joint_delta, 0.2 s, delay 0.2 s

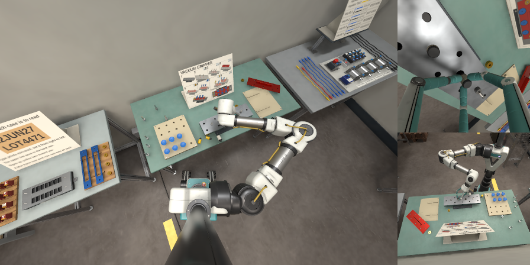R joints 102 49 -100 129 68 -101 125, 570 -235 106, 33 -34 -88, 62 -63 47, 15, tips 0 -11 198, 13 7 199, -13 7 199. Torso joints 299. Base. Camera 100 -7 958, 36 1 -93, 1 -100 0

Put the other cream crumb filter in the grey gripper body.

R485506504487509521487485t500501500i483498494m516497495 B500500500
